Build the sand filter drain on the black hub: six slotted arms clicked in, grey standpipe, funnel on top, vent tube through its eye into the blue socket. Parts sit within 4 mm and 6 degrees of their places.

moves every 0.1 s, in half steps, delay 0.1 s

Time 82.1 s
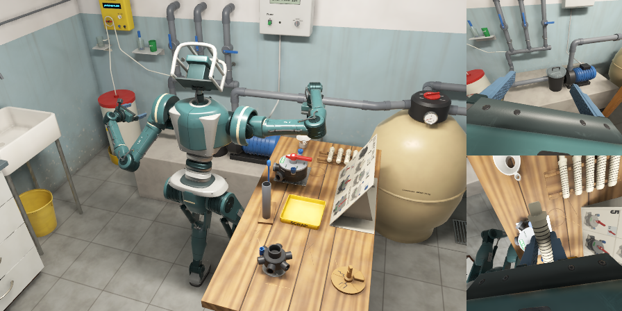C533 R591757700500600501594500466024e581715626 L353759771550520584580528446110e359779666

B482500456
B475500444
B471501435
B469501430
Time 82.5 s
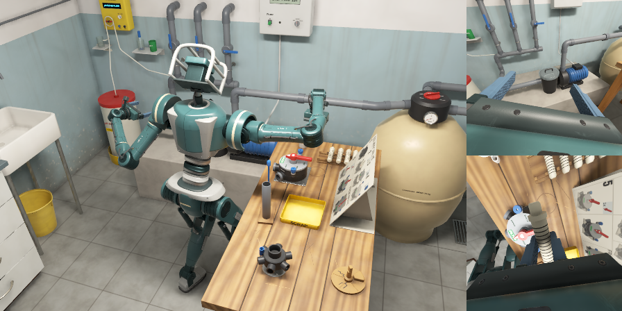C533 R592758677500600501589500455024e572715605 L364759776560521578572528437110e357779671

B469501429
B471501433
R500500500498500499500 B474501440
R499500502 B479501451
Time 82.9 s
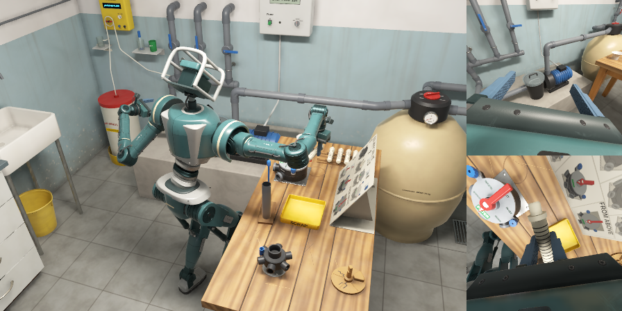C533 R585758636500600501578501437024e551715569 L383759780575521563558528423110e353779679

B485500465
B492500480
hold
hold
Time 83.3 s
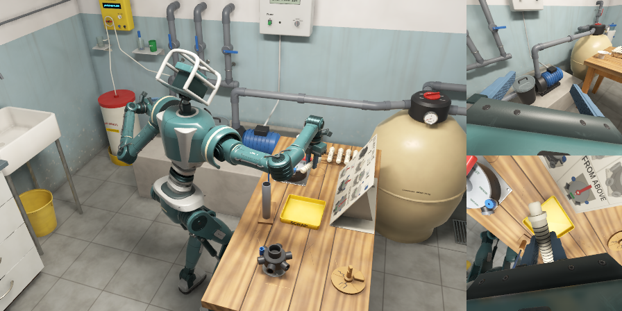C533 R577758614501600501570500429024e536714553 L393759781581520555549528417110e352779684

hold
hold
hold
hold
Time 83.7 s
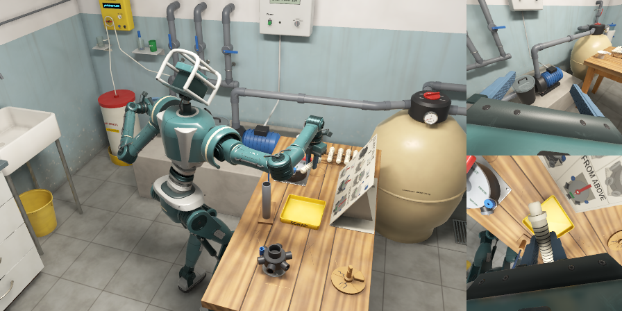C533 R577758615501600500570500429024e536714553 L393759781581521555549528417110e352779684

R508512494500496500500
R518528486500490500500
R534548474500480500500
R545562462500474500500
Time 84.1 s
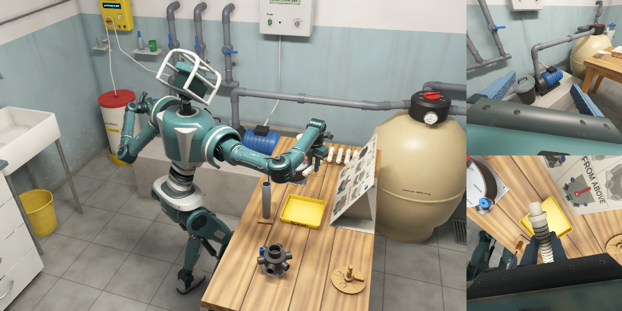C533 R580762613501600500574500432024e536717552 L393759781581521555549528417110e352779684

R546570450500470500500e499606498 Le500500500
R543570439500468500500e492616500
R534568426500468500500e478600496
R526562416498468499500e470564488
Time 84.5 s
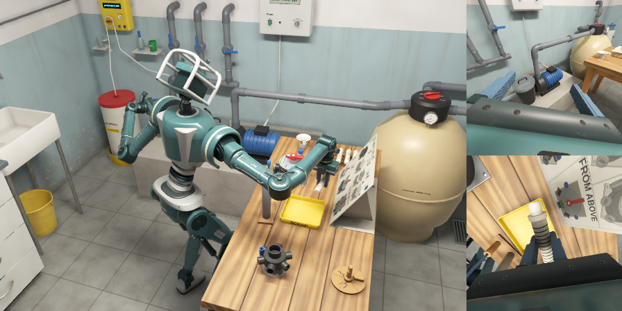C533 R590776601500600501587501451024e536736552 L393759781581521555549528417110e352779684

R518554408498468499500
R511546402498468499500
R500538397500468500500e456532478
R490532394500468500500e455522476
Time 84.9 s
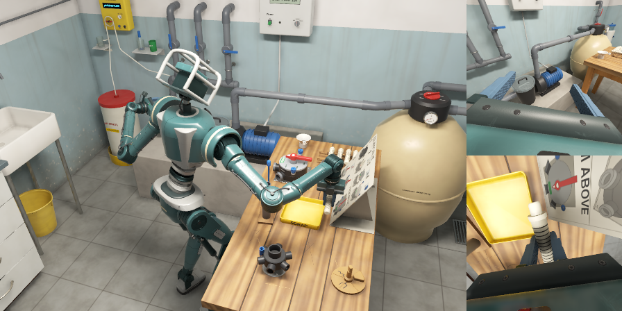C533 R593788581500600501596500473024e528750549 L393759781581521555549528417110e352779684

R484524395498468499500
R477522397498468499500e454514478
R471518397500468500500e453502475
R467514396500468500500
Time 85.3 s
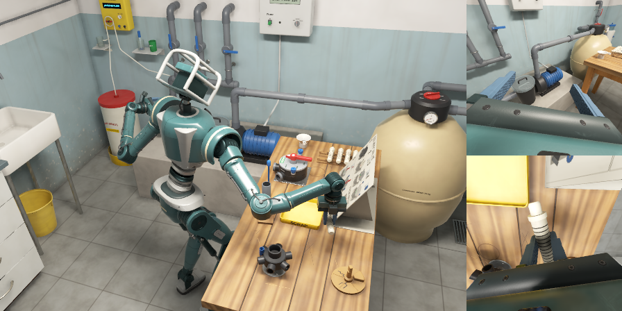C533 R589794559500600501600500497024e518754544 L393759781581521555549528417110e352779684

R464512400498468499500
R459512403498468501500
R453512403499468502500
R450512404500468500500
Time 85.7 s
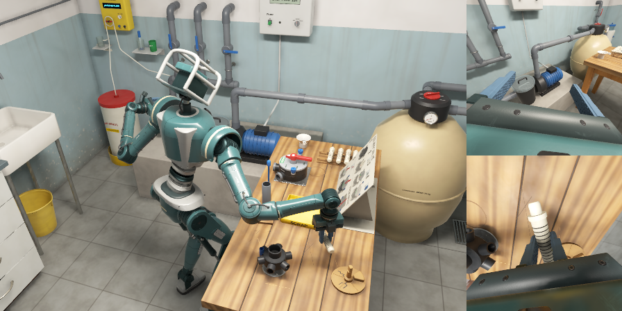C533 R581796537500600500598500521024e508755540 L393759781581521555549528417110e352779684

R448512408500468500500e461510492
R445514409499468502500e462508494
R440518412499468502500e461500492
R437520415500468500500e457496491
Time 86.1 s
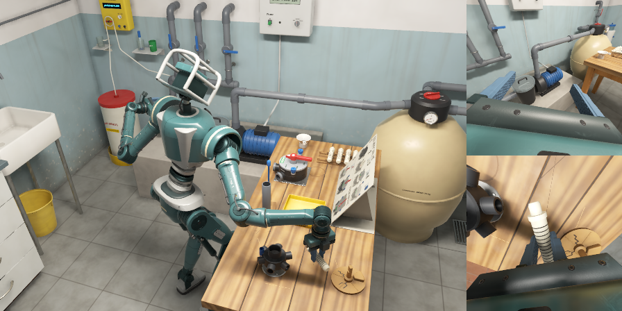C533 R570799517500600501590500543024e499757538 L393759781581521555549528417110e352779684

R435524423500468500500e459496491
R439526432500472500500e465496493
R453522451499480502500e474498497
R469516469499486502500
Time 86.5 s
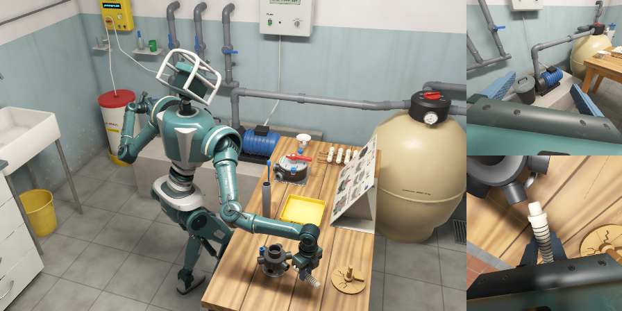C533 R556805501500600501579499561024e490756536 L393759781581521555549528417110e352779684

R485508486
hold
hold
hold
hold
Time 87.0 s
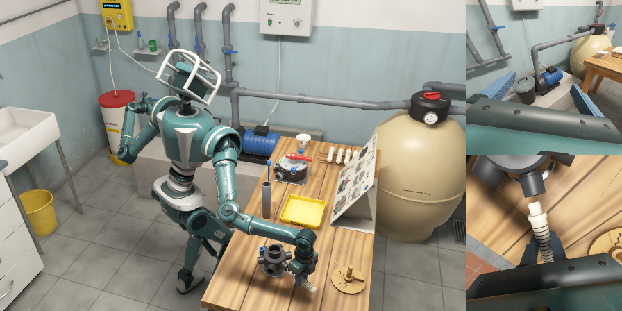C533 R553806498500600500576500565024e488755536 L393759781581521555549528417110e352779684

hold
R501500502
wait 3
R498500506499498498500
R496500514
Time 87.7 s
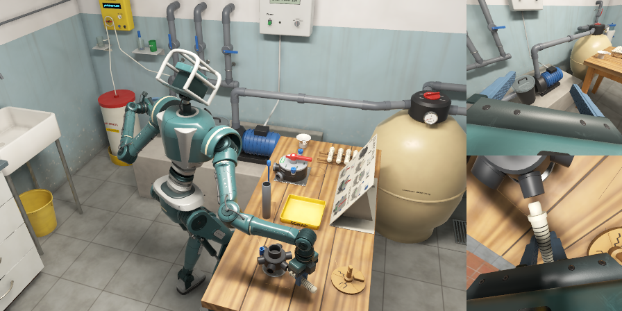C533 R554806498500600500576500565024e488755536 L393759781581521555549528417110e352779684

R489500518499500498500
R484502521
R480502522501500502500
R478500521505500505500
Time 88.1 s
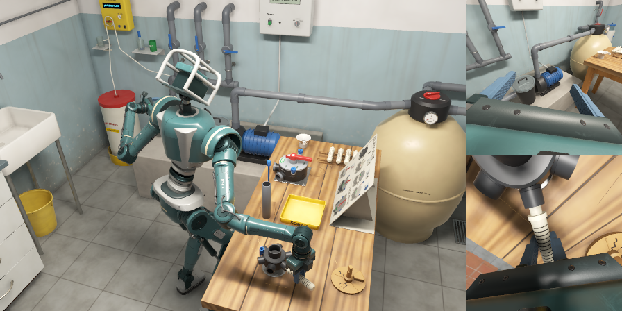C533 R552807502501600499576500565024e483757536 L393759781581521555549528417110e352779684

R481500516505500505500
R477502519507500506500
R477500519507500506500
R479500517
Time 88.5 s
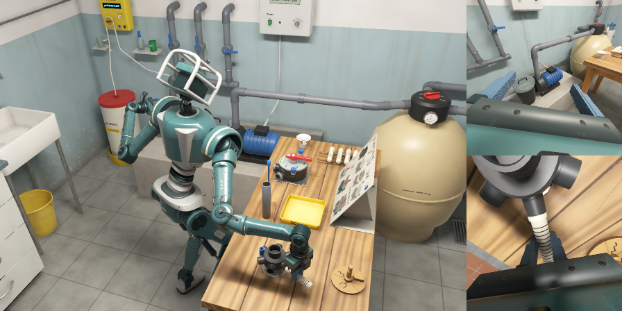C533 R550807503501600500576500565024e481758536 L393759781581521555549528417110e352779684

R485500511505500505500
R493498504501500502500
R498498499500500500500
R503498497498500499500
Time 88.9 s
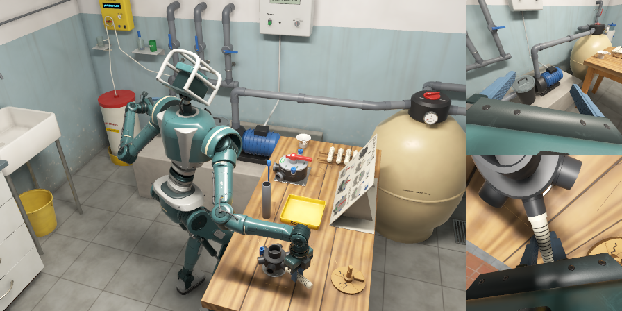C533 R550807504501600500576500565024e481757536 L393759781581521555549528417110e352779684

hold
hold
hold
R503498497499500498510
R503498495499500498509
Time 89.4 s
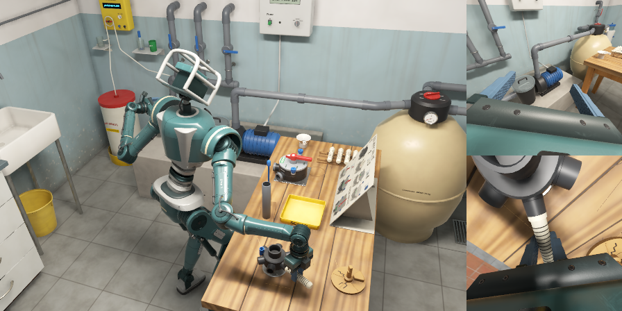C533 R550807504501600500576500565024e482757536 L393759781581521555549528417110e352779684

hold
R501498498498500499500
R500494500
R499484502e502502501
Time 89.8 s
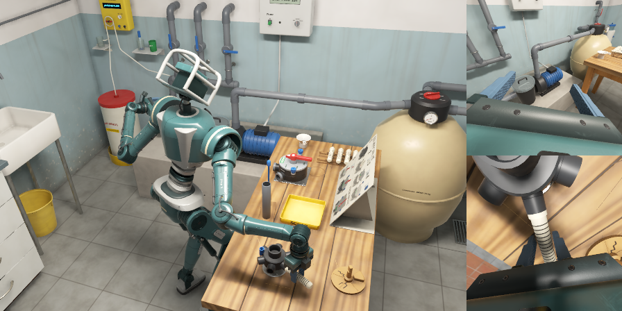C533 R551806503502600499576500565033e482757536 L393759781581521555549528417110e352779684

R505470503
R510454509
R526442521
R543442540
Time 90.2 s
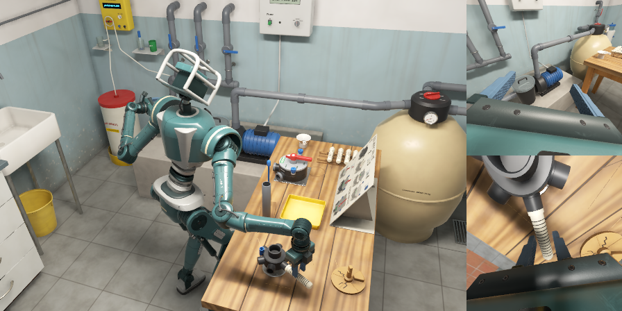C533 R552799504502600499576500565033e482756536 L393759781581521555549528417110e352779684

R557454560500502500500
R561468576500506500500e547500504
R562480588500516500500
R558492594500530500500
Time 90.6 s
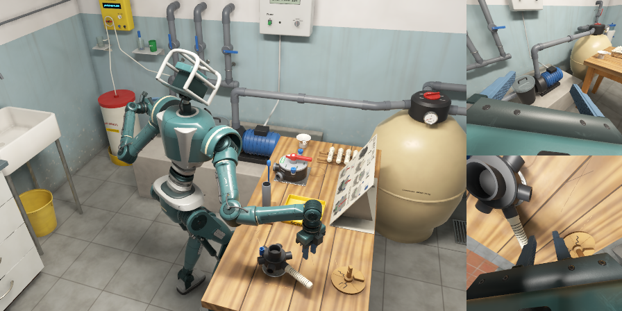C533 R564789518501600498578500563033e490753535 L393759781581521555549528417110e352779684

R553500598500544500500
R548506601500552500500
R548510603501556498500
R546510603501558498500
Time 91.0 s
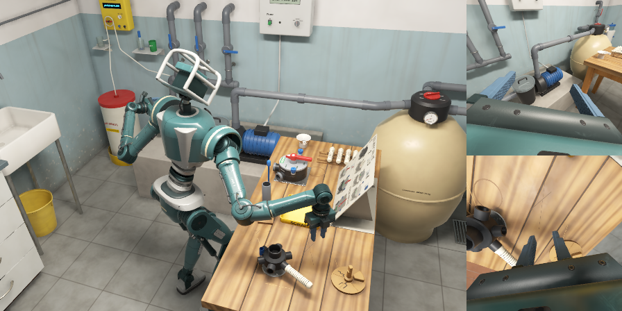C533 R575790540500600498594500534033e501755538 L393759781581521555549528417110e352779684

R542510602502558499500
R539510603502558499500e553478512
R539508603501560498500e553464510
R539506605501560498500
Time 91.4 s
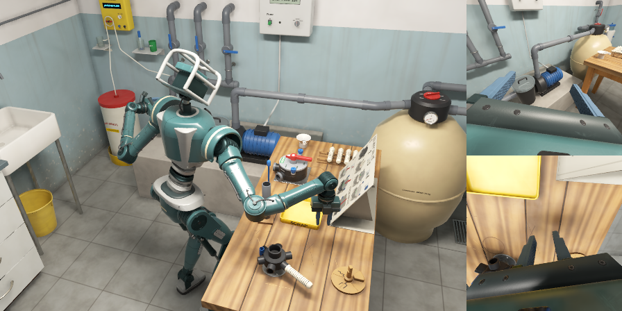C533 R584792562500600499600500491033e512753541 L393759781581521555549528417110e352779684

R538502607502558499500
R539498605502558499500
R537494603501556498500
R537490596501554498500
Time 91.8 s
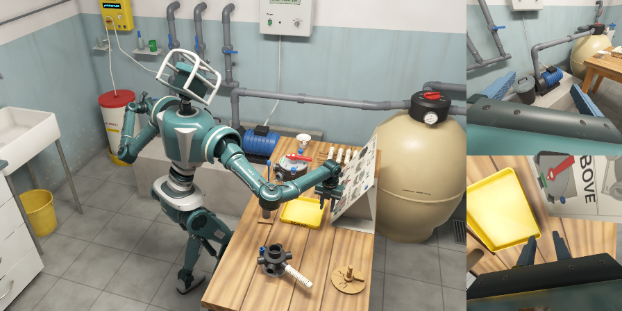C533 R593792585500600499587500450033e526743546 L393759781581521555549528417110e352779684

R531488578502546499500
R523488556502534499500
R512494532502520499500
R507498514
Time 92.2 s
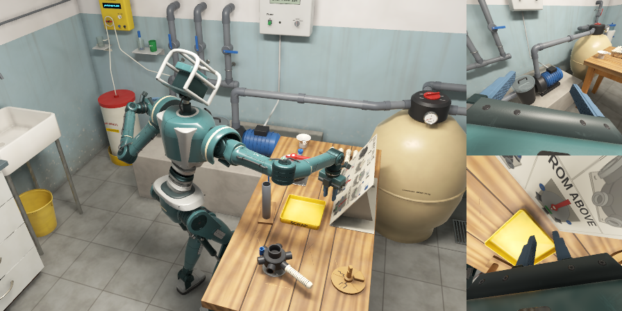C533 R598789601500600499568500427033e539722555 L393759781581521555549528417110e352779684

hold
hold
R500500500500500500500
B501500504
B505500514
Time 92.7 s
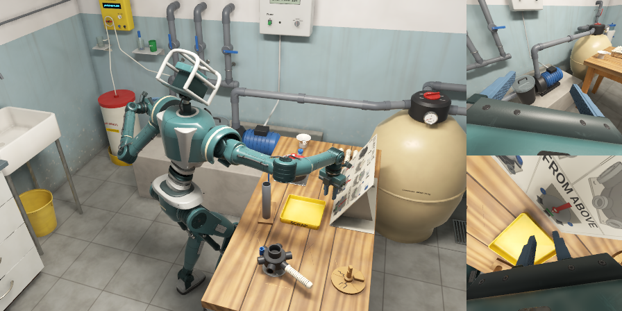C533 R599789602500600500567500426033e540720556 L393759781581521555549528417110e352779684

B509500529
B513500543
B517500555
B520500564
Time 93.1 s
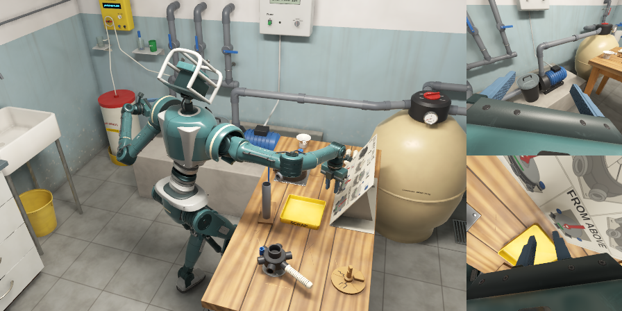C533 R604789617500600500573500431033e549720567 L385759780577521561555528421110e352779680

B522501570
B522501572
B521501571
B520500566
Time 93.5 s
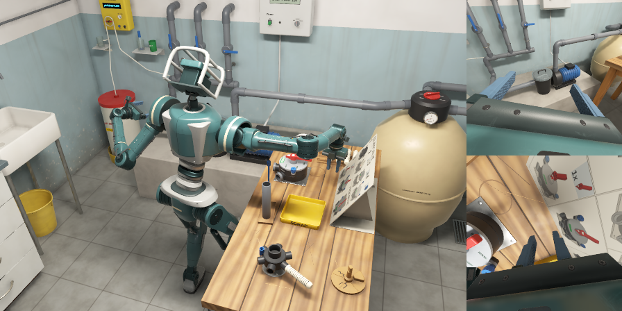C533 R613789658500600500585500448033e569720598 L365759773563521575570528434110e353779668

B518500557
B514500545
B510500532
B505500518
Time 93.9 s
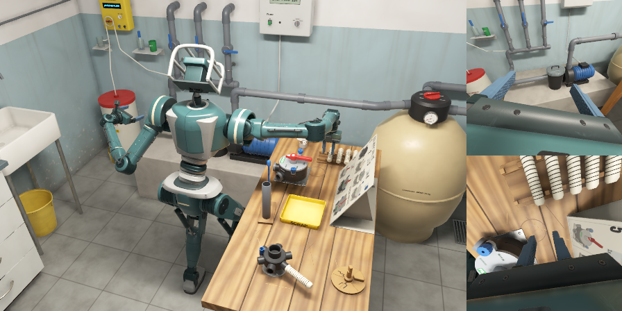C533 R613790694500600500593500463033e581720627 L349759764549521585580528447110e356779658

B505499505
B516495499
B531491499
B541488500
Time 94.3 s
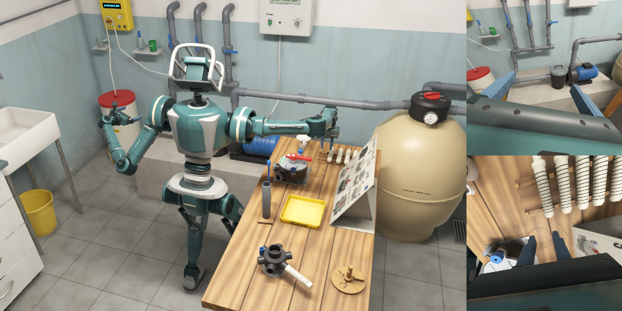C533 R614789701500600500594500466033e584720634 L348759763546520586582528450110e358779659

B542488500
B533490500
B516495500
hold
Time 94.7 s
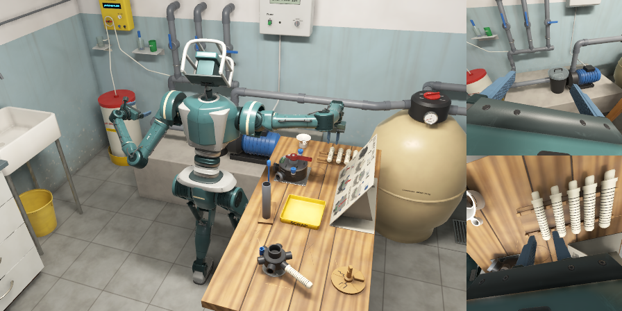C533 R625790716500600500594500466033e595720648 L359759778546521586582528450110e369779673

hold
hold
hold
hold
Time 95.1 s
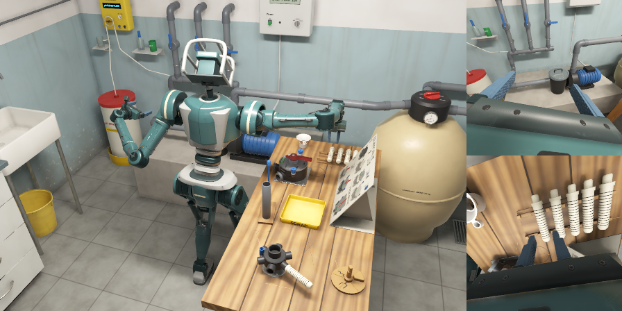C533 R625789716500600500594500466033e595720648 L359759778546521586582528450110e369779673

hold
R499510502
R499520502
R499532504
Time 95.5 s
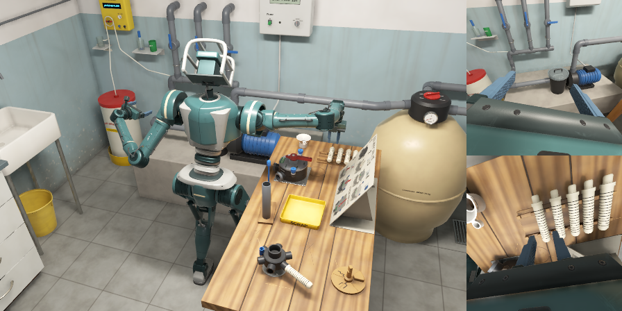C533 R625790716500600500594500466033e595720649 L359759778546521586582528450110e369779673

R498538506
R498544506500498500500
R500544506
R500542506
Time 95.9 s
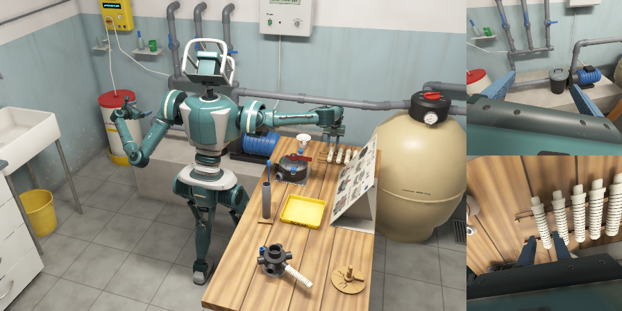C533 R625798717500600500594500467033e596718653 L359759778546521586582528450110e369779673

R498542506502500499500
R499540504
R500538500
R500532500
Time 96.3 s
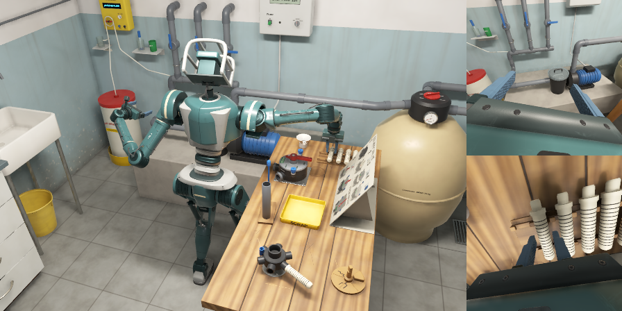C533 R625808719500600501594500467033e597717658 L359759778546521586582528450110e369779673

R500522500e501496519
R500510500e500492515
hold
R500500500
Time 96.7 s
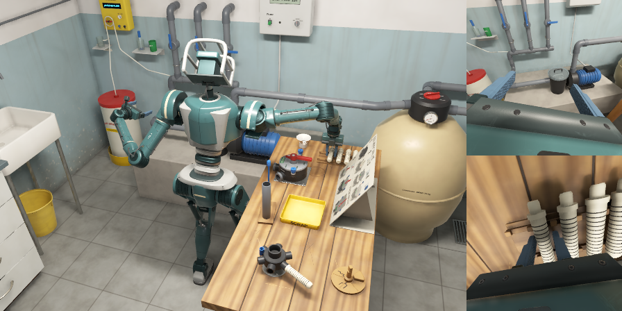C533 R625813719500600501594500467033e597716662 L359759778546521586582528450110e369779673

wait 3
R501500498
hold
R499500498
hold
hold
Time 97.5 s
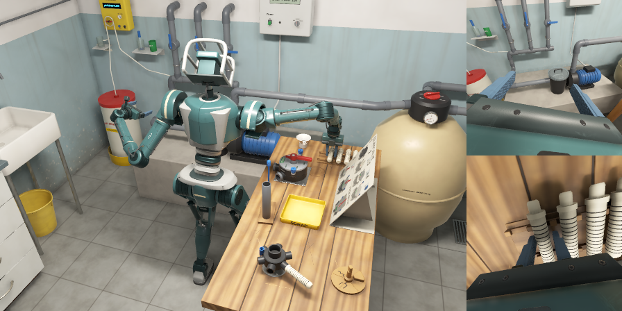C533 R625813719500600501594500467033e597716662 L359759778546521586582528450110e369779673

hold
R502500501500500500467
hold
R500500500
hold
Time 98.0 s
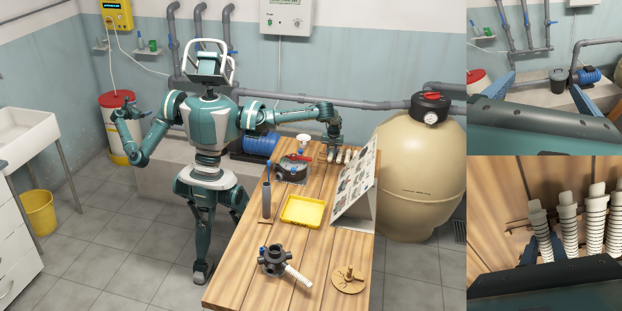C533 R625813719500600501594500467025e597716662 L359759778546521586582528450110e369779673

R500496500
R500488500
R499472502
R499454502
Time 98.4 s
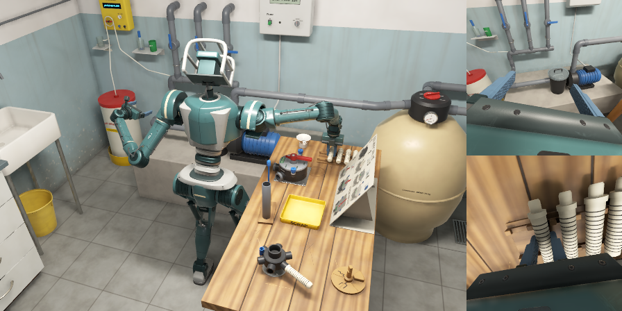C533 R625812719500600501594500467024e597716661 L359759778546521586582528450110e369779673

R498438501
R499424502
R499416502
R499412502e496498476
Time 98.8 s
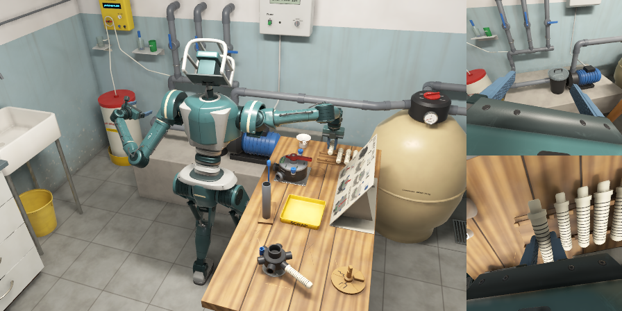C533 R625799719501600501594500467024e596714655 L359759778546521586582528450110e369779673

R499414502e495500478
R499416502
R499428502
R502450501
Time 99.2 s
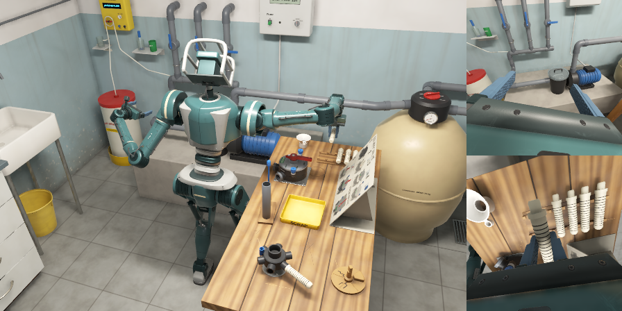C533 R625780719501600501594500467024e595714650 L359759778546521586582528450110e369779673

R502472501
hold
R500498500
hold
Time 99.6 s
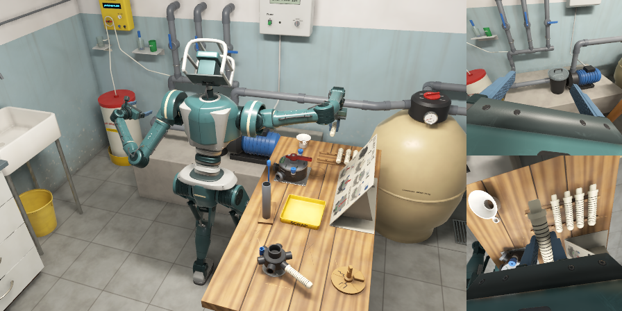C533 R625772719501600501594500467024e594712649 L359759778546521586582528450110e369779673

hold
B498501496
B493502486
B486505471
B480507456
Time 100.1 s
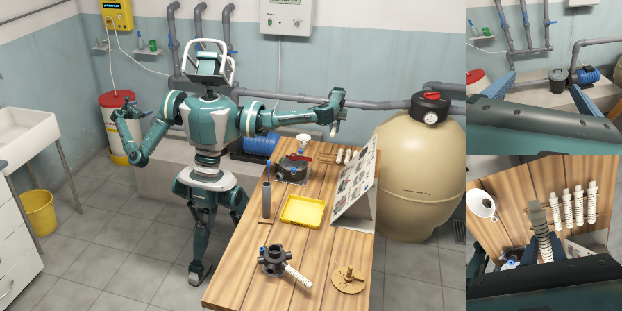C533 R625773715501600500594500465024e593712646 L360759779548521586581528448110e368779674

B475510444
B471512436
B468513430
B467513428
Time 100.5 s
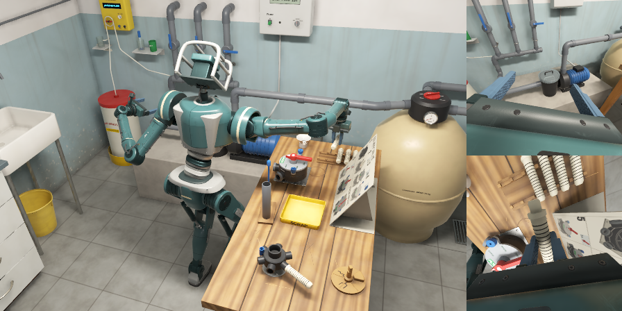C533 R621773681501600501587500451024e579712618 L370759786560521577572528436110e361779681

B468512430
B471511436
B475510445
B481508457
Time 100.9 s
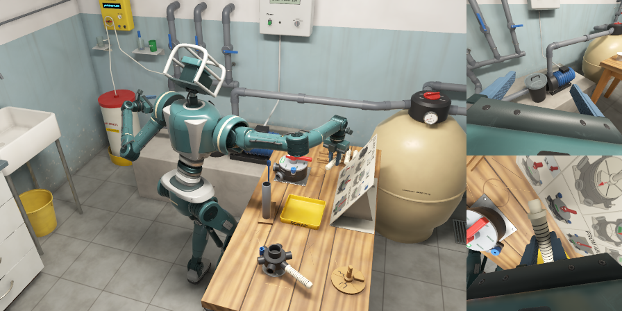C533 R608772637501600501575500434024e553712584 L384759792575521563557528423110e354779691

B487505470
B494502485
B496497496
B494489501
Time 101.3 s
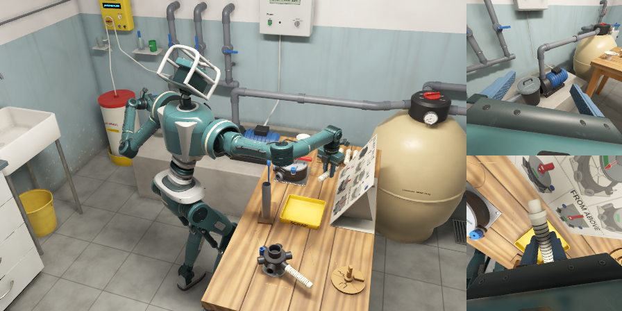C533 R598772618501600501568500427024e539712571 L391759794581520555549528417110e351779697

B489481501
B486476500
B485477499
B489483500
